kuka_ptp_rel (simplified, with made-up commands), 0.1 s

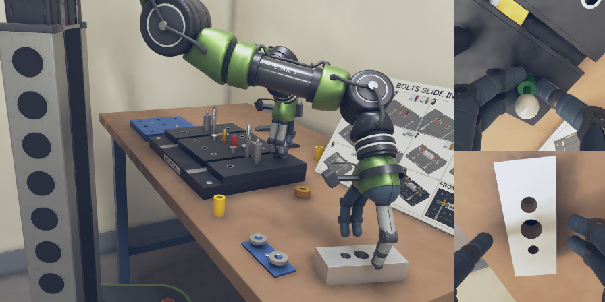R joints 19 14 67 -40 -66 -103, 521 -439 61, 0 0 -100, -12 99 0, 73, tips 0 -46 146, 12 44 147, -12 45 147. L joints -42 12 70 -40 -87 -80, 459 -21 67, 1 0 -100, 58 81 1, 8, tips 0 13 145, 12 -12 146, -12 -11 146. Torso joints 795. Base. Camera 250 -1009 413, 6 94 -33, 100 -5 5

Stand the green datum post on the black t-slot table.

R: PTP_REL {A1 -0.06, A2 0.21, A3 -1.08, A4 -0.25, A5 0.63, A6 0.66}
R: GRIP(73.7)
L: PTP_REL {A1 0.09, A2 0.02, A3 -0.09, A4 -0.01, A5 0.11, A6 -0.03}
L: GRIP(0.0)
L: SET_thumb({thumb_x 0.0, thumb_y 1.1, thumb_z 0.1})
L: SET_index({index_x 0.0, index_y -1.9, index_z 0.3})
L: SET_middle({middle_x 0.0, middle_y -1.1, middle_z 0.1})
